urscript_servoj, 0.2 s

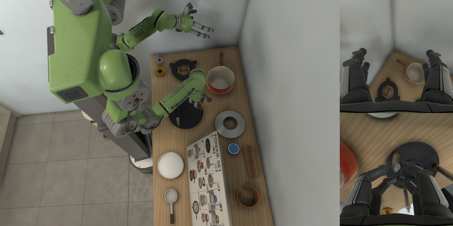R joints -25 -31 49 81 138 123 -54, 358 -67 865, 0 0 -100, -80 -59 0, 10, tips 18 -14 146, 18 13 146, -18 4 145, -18 -5 145. L joints -16 -62 72 115 127 91 -91, 457 201 1163, 79 21 -58, 26 -96 0, 126, tips 18 74 147, 18 -74 147, -18 -74 147, -18 74 147. Torso joints 812. Base. Camera 201 -607 2040, -1 40 -91, 96 -24 -11
servoj([-0.4335, -0.5339, 0.8465, 1.4115, 2.4037, 2.1415, -0.9424]) # right
rq_move(234) # right
set_thumb([0.018, -0.014, 0.146]) # right
set_index([0.018, 0.013, 0.146]) # right
set_middle([-0.018, 0.004, 0.145]) # right
set_ring([-0.018, -0.005, 0.145]) # right
servoj([-0.2800, -1.0853, 1.2577, 2.0148, 2.2213, 1.5857, -1.5872]) # left
rq_move(0) # left
set_thumb([0.018, 0.074, 0.147]) # left
set_index([0.018, -0.074, 0.147]) # left
set_middle([-0.018, -0.074, 0.147]) # left
set_ring([-0.018, 0.074, 0.147]) # left
set_torso([0.812])
set_base([0.000, 0.000, 0.0000])

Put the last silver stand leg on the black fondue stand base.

servoj([-0.4229, -0.4647, 0.7747, 1.4325, 2.3878, 2.1693, -0.4454]) # right
rq_move(255) # right
set_thumb([0.018, 0.016, 0.128]) # right
set_index([0.018, -0.030, 0.116]) # right
set_middle([-0.018, -0.034, 0.115]) # right
set_ring([-0.018, 0.034, 0.115]) # right
servoj([-0.2830, -1.0842, 1.2588, 2.0127, 2.2181, 1.5874, -1.5862]) # left
set_base([0.000, 0.000, -0.0003])
